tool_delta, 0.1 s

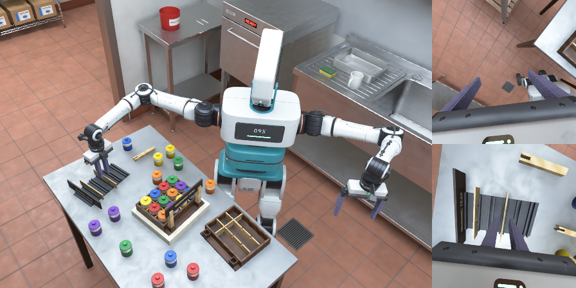R -484 1342 1184, 0 100 0, 58 0 82, 26. L 574 1157 847, 0 100 0, -100 0 9, 128. Base. Camera 1406, 3 69 72, 100 -4 0

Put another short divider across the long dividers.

R499500503 L500500500 B500500500
